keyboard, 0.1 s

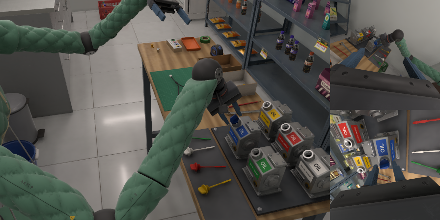R 221 632 772, 49 87 12, -83 50 -26, 38. L 36 412 1060, 46 30 -83, -77 -33 -54, 110. Camera 1630, 0 62 79, 100 0 0

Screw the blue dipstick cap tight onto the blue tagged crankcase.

R> k5 q9 l1
